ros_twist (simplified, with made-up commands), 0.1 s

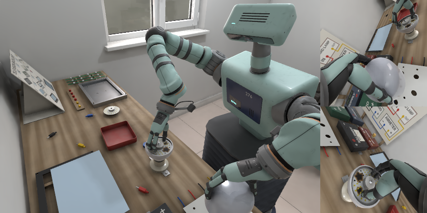R 503 18 115, 0 0 -100, 86 51 0, 46, tips 12 10 105, 18 68 105, 3 68 105. L 448 299 193, 0 0 -100, -91 41 0, 81, tips 13 13 102, 18 -89 104, 4 -89 105. Base. Camera 696 474 591, -33 -77 -54, -92 39 0

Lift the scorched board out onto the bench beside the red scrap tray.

right_twist: {linear: {x: 0.000, y: 0.000, z: 0.000}, angular: {x: 0.00, y: 0.00, z: 0.00}}
right_gripper: {position: 0.042}
right_thumb: {thumb_x: 0.000, thumb_y: 0.030, thumb_z: 0.000}
right_index: {index_x: 0.000, index_y: -0.032, index_z: 0.000}
right_middle: {middle_x: -0.001, middle_y: -0.028, middle_z: 0.000}
left_twist: {linear: {x: 0.000, y: 0.000, z: 0.000}, angular: {x: 0.00, y: 0.00, z: 0.00}}
left_gripper: {position: 0.074}
left_thumb: {thumb_x: 0.000, thumb_y: 0.000, thumb_z: 0.000}
left_index: {index_x: 0.000, index_y: 0.000, index_z: 0.000}
left_middle: {middle_x: 0.000, middle_y: 0.000, middle_z: 0.000}
cmd_vel: {linear: {x: 0.000, y: 0.000}, angular: {z: 0.00}}
